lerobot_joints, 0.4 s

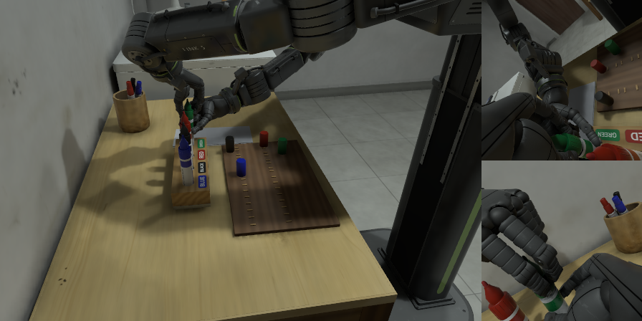R joints 19 27 -51 91 -35 -25 149, 564 -38 828, 47 82 -34, 87 -50 0, 8, tips 13 24 104, 13 52 105, 6 38 53, -8 36 47, -19 35 43. L joints 73 1 -86 36 117 -80 -117, 562 -37 871, 15 -18 -97, 76 65 0, 14, tips 13 -26 104, 20 -53 105, 5 -52 105, -8 -34 47, -18 -35 43. Torso joints 736. Base. Camera 555 682 1195, -13 -83 -54, -99 16 -1
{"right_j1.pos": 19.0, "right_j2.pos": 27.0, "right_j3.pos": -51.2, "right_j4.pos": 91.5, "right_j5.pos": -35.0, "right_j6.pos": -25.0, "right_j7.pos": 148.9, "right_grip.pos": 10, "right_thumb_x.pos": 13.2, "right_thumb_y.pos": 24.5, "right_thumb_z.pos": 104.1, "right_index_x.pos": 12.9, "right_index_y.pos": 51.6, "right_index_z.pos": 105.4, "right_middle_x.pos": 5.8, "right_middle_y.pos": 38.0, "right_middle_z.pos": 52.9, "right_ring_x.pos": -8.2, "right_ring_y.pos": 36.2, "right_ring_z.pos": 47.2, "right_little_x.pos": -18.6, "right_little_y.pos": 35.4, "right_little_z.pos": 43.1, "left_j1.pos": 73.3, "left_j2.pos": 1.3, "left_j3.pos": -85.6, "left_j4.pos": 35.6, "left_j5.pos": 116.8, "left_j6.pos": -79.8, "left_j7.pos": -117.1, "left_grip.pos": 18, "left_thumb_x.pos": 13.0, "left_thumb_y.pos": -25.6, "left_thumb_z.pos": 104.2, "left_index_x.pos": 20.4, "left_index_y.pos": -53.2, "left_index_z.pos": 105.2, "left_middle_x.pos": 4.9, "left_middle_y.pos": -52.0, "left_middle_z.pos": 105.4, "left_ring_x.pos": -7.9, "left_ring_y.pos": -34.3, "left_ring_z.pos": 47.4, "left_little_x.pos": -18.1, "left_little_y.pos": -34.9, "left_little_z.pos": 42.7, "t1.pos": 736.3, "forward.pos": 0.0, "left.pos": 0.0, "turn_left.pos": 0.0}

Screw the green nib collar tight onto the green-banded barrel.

{"right_j1.pos": 19.0, "right_j2.pos": 27.1, "right_j3.pos": -51.3, "right_j4.pos": 91.6, "right_j5.pos": -34.8, "right_j6.pos": -25.1, "right_j7.pos": 148.9, "right_grip.pos": 0, "right_thumb_x.pos": 13.7, "right_thumb_y.pos": 39.2, "right_thumb_z.pos": 100.5, "right_index_x.pos": 15.4, "right_index_y.pos": 37.4, "right_index_z.pos": 100.7, "right_middle_x.pos": 5.8, "right_middle_y.pos": 38.1, "right_middle_z.pos": 52.9, "right_ring_x.pos": -8.2, "right_ring_y.pos": 36.3, "right_ring_z.pos": 46.9, "right_little_x.pos": -18.3, "right_little_y.pos": 35.4, "right_little_z.pos": 43.1, "left_j1.pos": 73.3, "left_j2.pos": 4.6, "left_j3.pos": -86.2, "left_j4.pos": 42.2, "left_j5.pos": 116.4, "left_j6.pos": -74.9, "left_j7.pos": -108.9, "left_grip.pos": 2, "left_thumb_x.pos": 13.0, "left_thumb_y.pos": -26.1, "left_thumb_z.pos": 104.2, "left_index_x.pos": 20.5, "left_index_y.pos": -53.3, "left_index_z.pos": 105.3, "left_middle_x.pos": 4.9, "left_middle_y.pos": -52.1, "left_middle_z.pos": 105.4, "left_ring_x.pos": -7.5, "left_ring_y.pos": -34.5, "left_ring_z.pos": 47.4, "left_little_x.pos": -17.9, "left_little_y.pos": -34.5, "left_little_z.pos": 43.4, "t1.pos": 735.9, "forward.pos": 0.0, "left.pos": 0.0, "turn_left.pos": 0.0}
